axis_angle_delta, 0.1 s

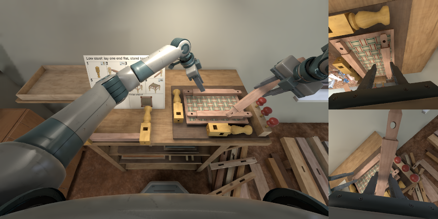R 516 -416 247, 46 1 -89, -68 -65 -35, 36. L 663 -211 130, -3 -54 -84, 100 -2 -2, 50. Base. Head 0 54. Camera 128 -3 651, 58 0 -81, 0 -100 0

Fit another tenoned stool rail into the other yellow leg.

right position: -0.5 -0.6 0.4; rotation: -0.85 -0.43 0.30 2.2; gripper: 0.1
left position: 1.5 -2.5 -1.9; rotation: -0.02 -0.83 0.56 1.6
